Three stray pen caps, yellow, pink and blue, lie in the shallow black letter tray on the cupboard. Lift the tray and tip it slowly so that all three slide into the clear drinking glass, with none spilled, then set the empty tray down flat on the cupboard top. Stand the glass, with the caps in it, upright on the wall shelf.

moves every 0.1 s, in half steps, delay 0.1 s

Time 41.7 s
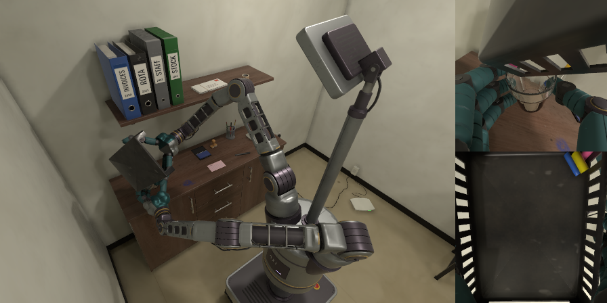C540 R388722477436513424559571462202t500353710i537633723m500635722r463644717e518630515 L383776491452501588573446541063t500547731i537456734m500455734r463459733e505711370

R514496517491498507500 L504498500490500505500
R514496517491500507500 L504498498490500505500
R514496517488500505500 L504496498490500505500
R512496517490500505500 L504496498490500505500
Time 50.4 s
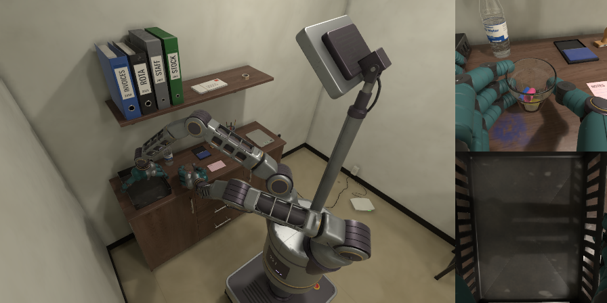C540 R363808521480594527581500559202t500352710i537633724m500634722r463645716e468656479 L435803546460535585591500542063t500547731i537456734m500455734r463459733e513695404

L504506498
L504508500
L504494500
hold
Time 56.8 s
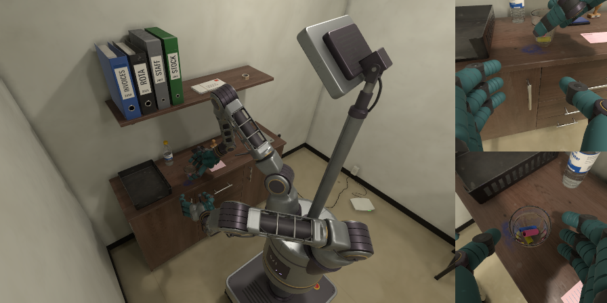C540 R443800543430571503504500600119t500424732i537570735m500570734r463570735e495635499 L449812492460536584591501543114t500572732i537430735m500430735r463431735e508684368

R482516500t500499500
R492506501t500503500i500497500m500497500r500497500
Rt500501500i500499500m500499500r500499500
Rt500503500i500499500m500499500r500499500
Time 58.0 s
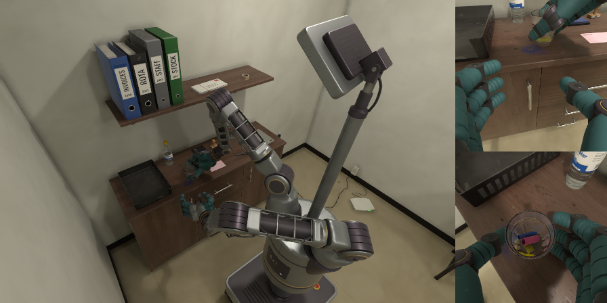C540 R439804543429571503505500600078t500444732i537551735m500550735r463550735e492638499 L449812492460535585591501542114t500572732i537430735m500430735r463431735e508684368

Rt500511500i500495500m500495500r500495500
Rt500502500m500499500
Rt500511497i500496499m500493498r500496499
Rt500521494i500490498m500486497r500490498
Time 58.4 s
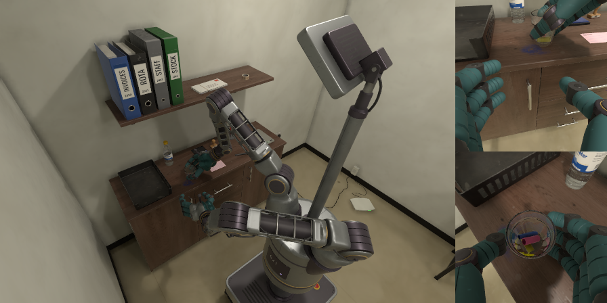C540 R439803543429571503505500600068t500451732i537543735m500547735r463542735e492638499 L449812492460535585591501542114t500572732i537430735m500430735r463431735e508684368

Rt500527492i500487497m500482496r500487497
Rt500525493r500490497
Rt500525493i500488497m500480496r500489497
Ri500489497
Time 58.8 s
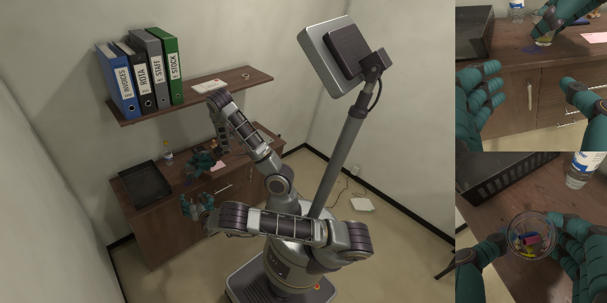C540 R439804543430571503505500600065t500453731i537540734m500547735r463539734e492638499 L449812492460535585591501542114t500572732i537430735m500430735r463431735e508684368

Rt500524494
Rt500523494m500481496r500490498
Ri500490498
Rt500522494
R504494500
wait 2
Ri500492498m500482496r500491498
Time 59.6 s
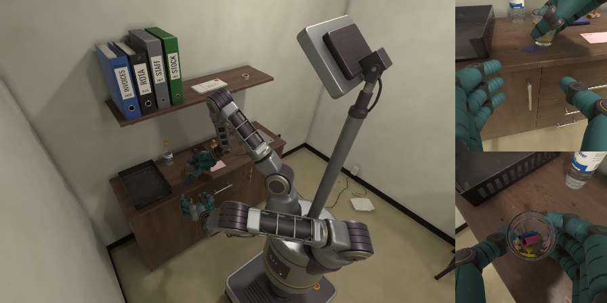C540 R439803543430571503505500600066t500453731i537539734m500547735r463539734e492638499 L449812492460535585591501542114t500572732i537430735m500430735r463431735e508684368

Rt500521495
R502490500
R504484500
R508474499
R516464499
R519440510500506500500
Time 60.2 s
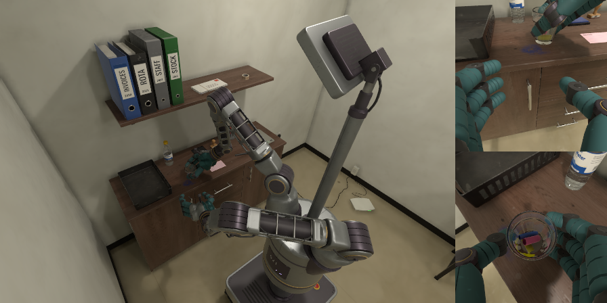C540 R440801543429571503505500600066t500453731i537539734m500547735r463539734e496634498 L449812492460535585591501542114t500572732i537430735m500430735r463431735e508684368

R521414528500516500500
R520394542500524500500
R518388545500526500500
R520390544500528500500
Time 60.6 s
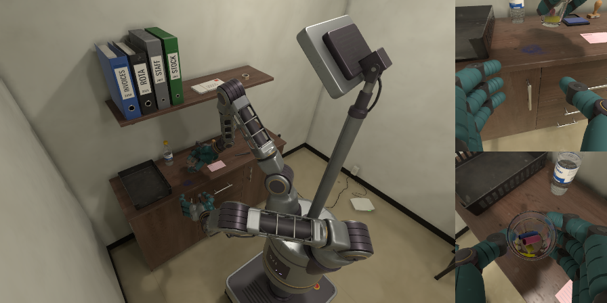C540 R444781550431571514520500598066t500453731i537539734m500547735r463539734e514617492 L449812492460535585591500542114t500572732i537430735m500430735r463431735e508685368

R524390546500528502500
R530390543500526502500
R540390539500524502500
R549394534500524502500
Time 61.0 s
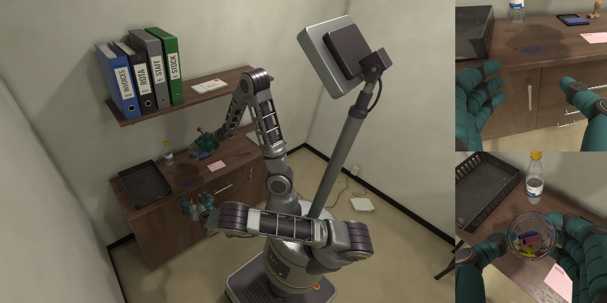C540 R449762558435571526537500593066t500453731i537539734m500547735r463539734e541604485 L449812492460535585591500542114t500572732i537430735m500430735r463431735e508685368

R557398529500522502500
R560408525500518502500
R560420519500516502500
R560430515500514502500
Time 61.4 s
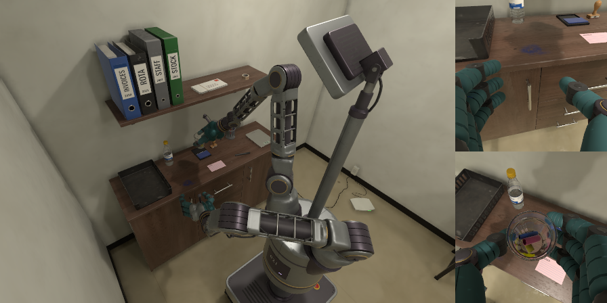C540 R462741565440571537552500585066t500453731i537539734m500547735r463539734e570598478 L449812492460535585591500542114t500572732i537430735m500430735r463431735e508685368

R551440509500510500500
R545450510500508500500 L502496500500500500500
R541458508500508502500
R543460506500508500500e579524507
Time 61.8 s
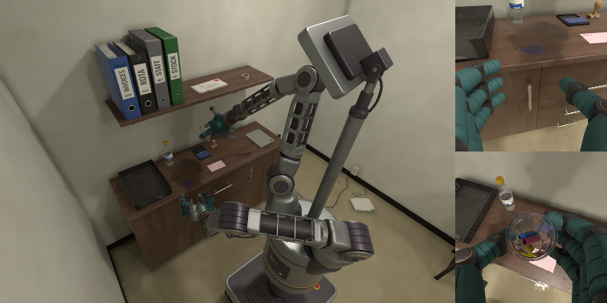C540 R472731568443571542559500581066t500453731i537539734m500547735r463539734e596603480 L449812492461535585591500542114t500572732i537430735m500430735r463431735e508685368

R547452504500508500500e580524497 L502496496
R565434508500512500500e601534489
R581420511500514502500e613542480 L504496500
R585412510498516502500
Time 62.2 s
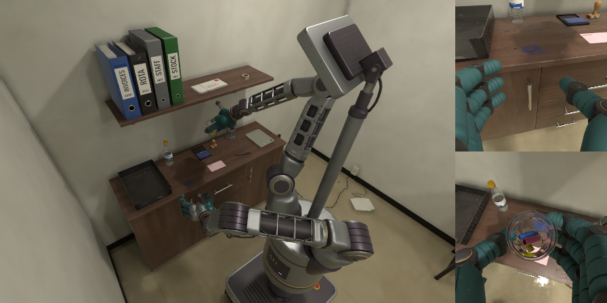C540 R484719569447571547566499576066t500453731i537539734m500547735r463539734e617609476 L449812491461535585591500542114t500572732i537430735m500430735r463431735e508685367

R584414515498516500500
R580414517500516500500
R576414519500514500500e560532471
R576412521500514500500e550530477
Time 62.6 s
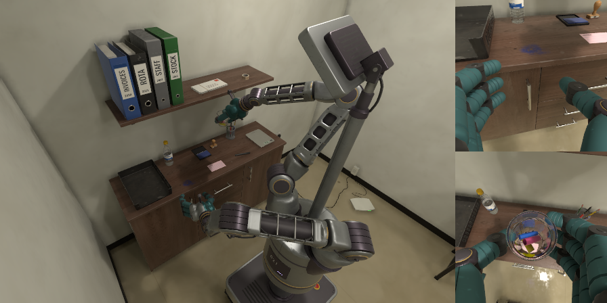C540 R501702573452571552574500567066t500453731i537539734m500547735r463539734e635617467 L449812492461535585591500542114t500572732i537430735m500430735r463431735e508685368

R573410528500512500500e541526482
R569406534500512500500e529520487
R564406538500510500500e520514494 L502496498
R560404543502508500500e510510501
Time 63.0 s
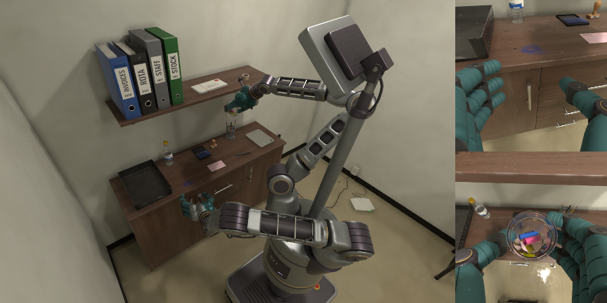C540 R516684579456571555579501561066t500453731i537539734m500547735r463539734e644623464 L449812492461535585591500542114t500572732i537430735m500430735r463431735e508685368

R556404545502506498500e503504508
R553402549502506500500e497502514
R549402554502506500500e492496521
R547402554e486494525
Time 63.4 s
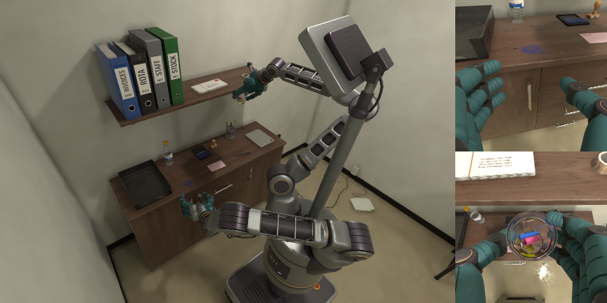C540 R527665589459571556581501558066t500453731i537539734m500547735r463539734e646625467 L449812491460535585591500542114t500572732i537430735m500430735r463431735e508685368

R543408552504504500500e482490524
R538418545504504500500t500520495e480490520
R529434536504504500500e481490516
R520450526
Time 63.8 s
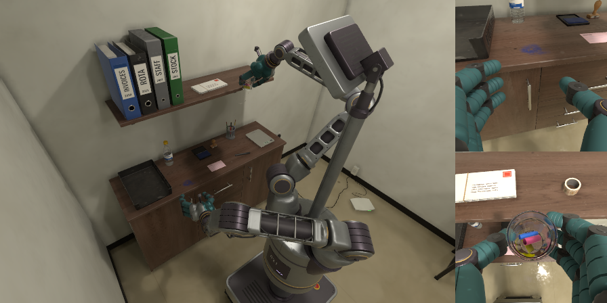C540 R535649598460572557582501557066t500453731i537539734m500547735r463539734e643625472 L449812492460535585591500542114t500572732i537430735m500430735r463431735e508685368

R512468517
hold
R502492500
hold
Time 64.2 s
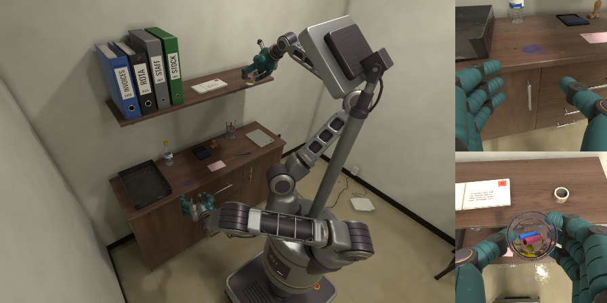C540 R537646601460571557582501557066t500453731i537539734m500547735r463539734e642624473 L449812492460535585591500542114t500572732i537430735m500430735r463431735e508685368

R504494498502502500500
hold
R502496498
R495498507
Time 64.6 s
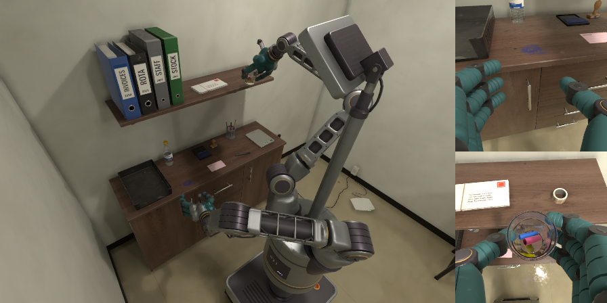C540 R537646601461571559583500556066t500453731i537539734m500547735r463539734e642624472 L449812492460535585591500542114t500572732i537430735m500430735r463431735e508685368

R484498524
R468502547
R454506568e452486565
R447506579e444488571
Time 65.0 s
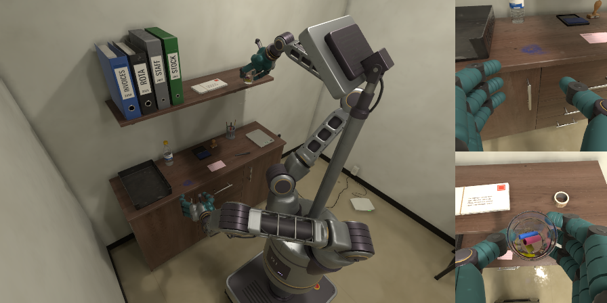C540 R530647609461571558583500556066t500453731i537539734m500547735r463539734e635621481 L449812491460535585591500542114t500572732i537430735m500430735r463431735e508685368

R447506579e442490567
R454508566
R464512549
R477514536
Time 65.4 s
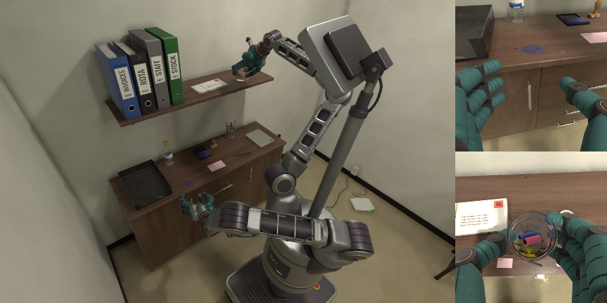C540 R519650624461572557583500556066t500453731i537539734m500547735r463539734e624620493 L449812492460536585591500542114t500572732i537430735m500430735r463431735e508685368

R486514523
R495510512 L502496500
R500502504
hold
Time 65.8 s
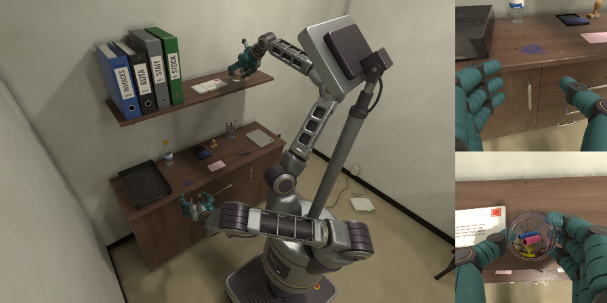C540 R517653628461571558583500556066t500453731i537539734m500547735r463539734e622620495 L449812492460535585591500542114t500572732i537430735m500430735r463431735e508685367

hold
hold
R504496500
R504500500
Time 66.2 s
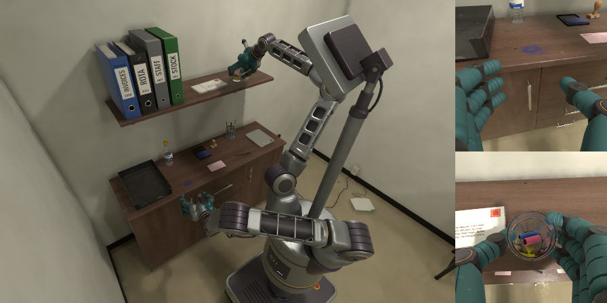C540 R517653628461571559583500556066t500453731i537539734m500547735r463539734e623620494 L449812492460535585591500542114t500572732i537430735m500430735r463431735e508685367

R504504500
R504506498
R504506498
R502508498
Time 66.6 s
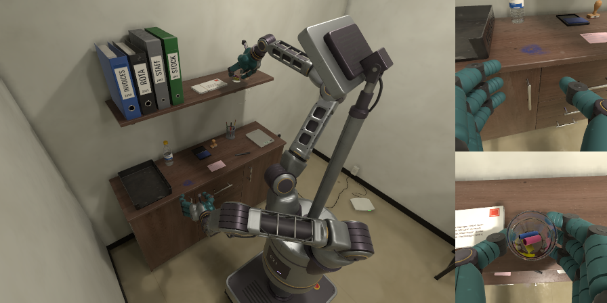C540 R517655628461571559583500556066t500453731i537539734m500547735r463539734e623620494 L449812492460535585591500542114t500572732i537430735m500430735r463431735e508685368

R502508498
R502508498
R504506498
R504506498
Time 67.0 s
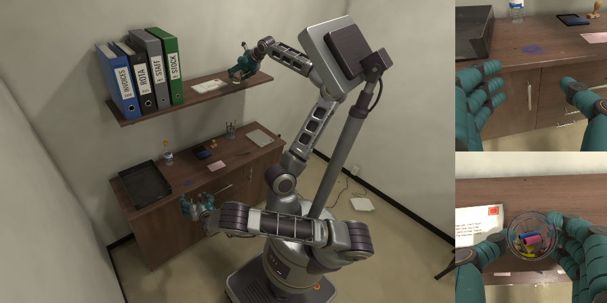C540 R517658628461571559583500556066t500453731i537539734m500547735r463539734e623620494 L449812492460535585591500542114t500572732i537430735m500430735r463431735e508685368

R504506498e503508512
R504508498e503508512
R504508498e501504508
Re496502504
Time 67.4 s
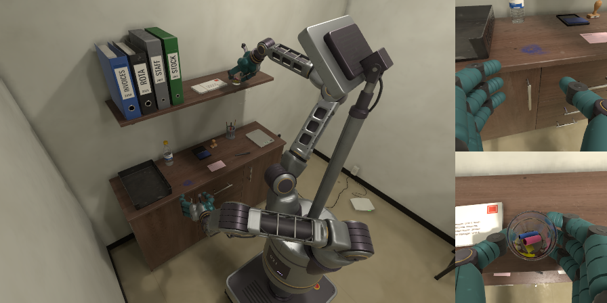C540 R517660628461571559583500556066t500453731i537539734m500547735r463539734e625621495 L449812492460535585591500542114t500572732i537430735m500430735r463431735e508685368

R504494498
hold
hold
hold
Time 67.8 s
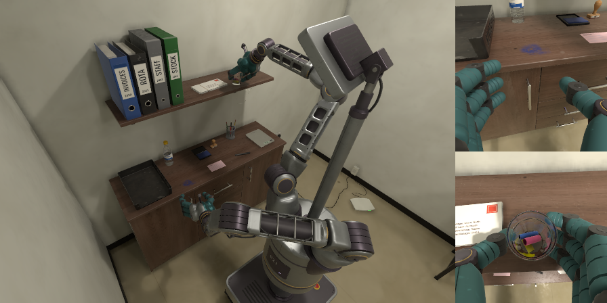C540 R517660628461571559583500556066t500453731i537539734m500547735r463539734e624621495 L449812492460535585591500542114t500572732i537430735m500430735r463431735e508685367

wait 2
R504496500t500511498i500496499m500490498r500495499
R504498500t500501500i500499500m500499500r500499500
Rt500499500i500501500m500501500r500501500
Rt500499500i500502500m500502500r500502500
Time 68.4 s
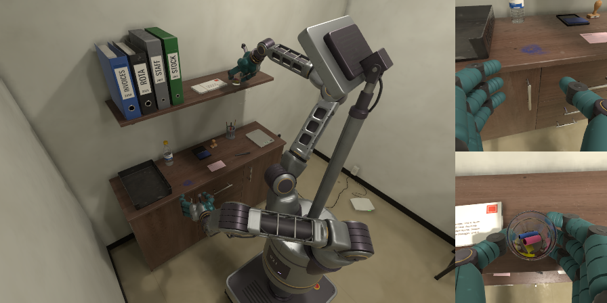C540 R517660628461571559583500556069t500451732i537540734m500548735r463540734e624621495 L449812492460535585591500542114t500572732i537430735m500430735r463431735e508685367

Rt500499500i500503500m500502500r500503500
Rt500498500i500503500m500502500r500503500
Rt500492500i500512500m500507500r500512500
Rt500486500i500520500m500512500r500516500
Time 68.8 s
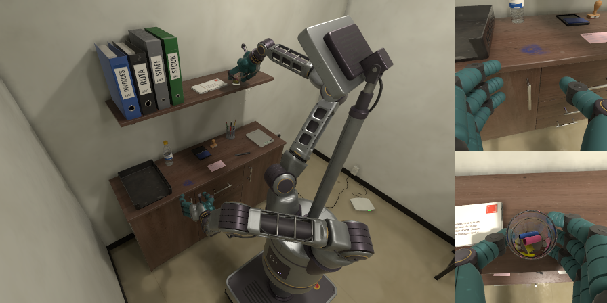C540 R517660628461571559583500556075t500448732i537545735m500551735r463545735e624621495 L449812492460535585591500542114t500572732i537430735m500430735r463431735e508685367

Ri500516500m500511500r500516500
R504496498t500493500m500506500
Rt500497500i500502500
hold
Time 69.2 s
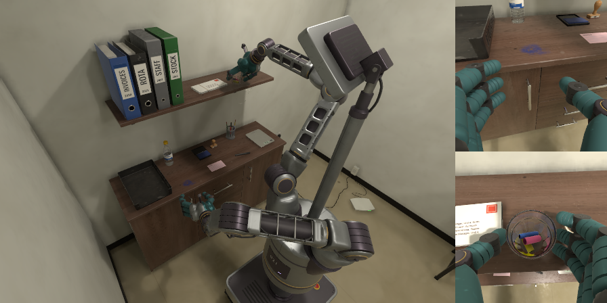C540 R517660628461571559583500556095t500437732i537561735m500561735r463560735e624621495 L449812492460535585591500542114t500572732i537430735m500430735r463431735e508685367

Rt500495500i500504500m500504500r500505500
R504494498t500490500i500509500m500509500r500509500
R507490493t500491500
R511484489
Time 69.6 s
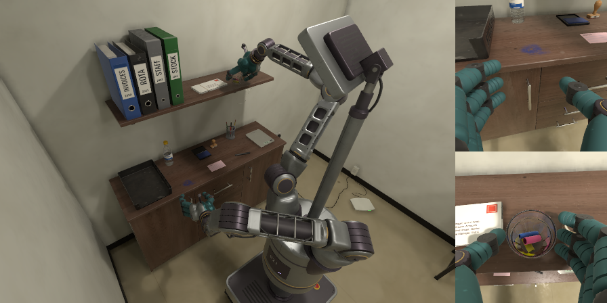C540 R517659627461571559583500556110t500430732i537568735m500568735r463567735e625621494 L449812492460535585591500542114t500572732i537430735m500430735r463431735e508685367

R516474480
R521464470t500499500r500501500
R529452461r500501500
R532444453
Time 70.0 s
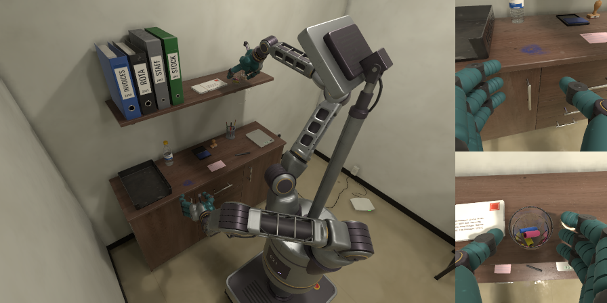C540 R522651621461570559583499556113t500428732i537569735m500569735r463569735e627620489 L449812492460535585591500542114t500572732i537430735m500430735r463431735e508685367

R534438451e518500478
R536440451
R532446459
R525458466
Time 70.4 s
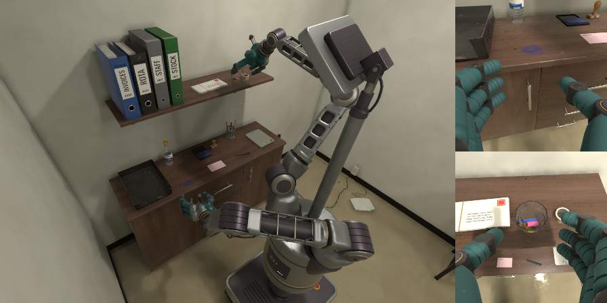C540 R528640612461570560583499555113t500428732i537569735m500569735r463569734e632620482 L449812492460535585591500542114t500572732i537430735m500430735r463431735e508685367

R516470474
R513480485
R509486493
hold
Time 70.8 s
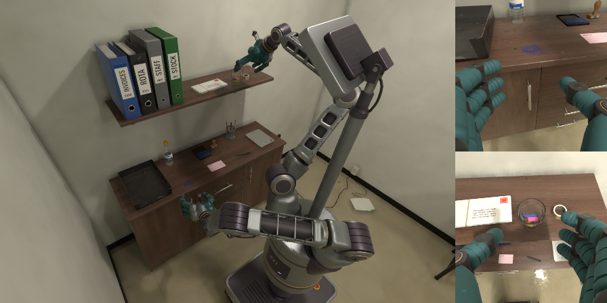C540 R530637609461571559583500556113t500428732i537569734m500569735r463569734e632619480 L449812492460535585591500542114t500572732i537430735m500430735r463431735e508685368

R504496498
hold
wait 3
R504498498
hold
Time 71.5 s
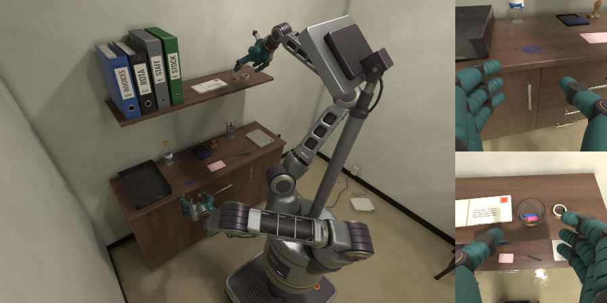C540 R530637609461571559583500556113t500428732i537569734m500569735r463569734e632619480 L449812492460535585591500542114t500572732i537430735m500430735r463431735e508685368

hold
hold
hold
hold
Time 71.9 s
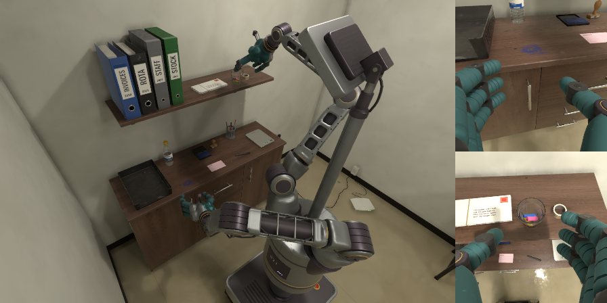C540 R530637608461571559583500556113t500428732i537569734m500569735r463569734e632619480 L449812492460535585591500542114t500572732i537430735m500430735r463431735e508685368

hold
hold
hold
hold
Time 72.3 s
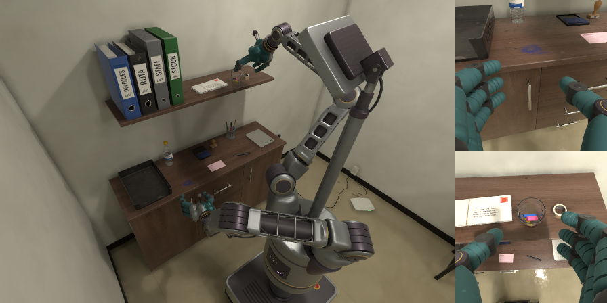C540 R530637608461571559583500556113t500428732i537569735m500569735r463569734e632619480 L449812492460535585591500542114t500572732i537430735m500430735r463431735e508685368

done
